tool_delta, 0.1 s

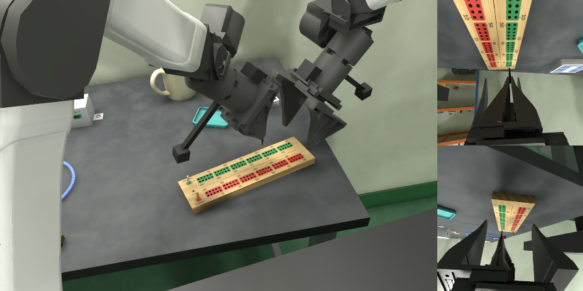R 116 446 521, -62 73 -28, 42 1 -91, 75. L 39 428 501, 59 72 36, -53 1 85, 3. Camera 502, -5 67 74, 100 8 0

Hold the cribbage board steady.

R503501502500500500500 L501500503500500500497
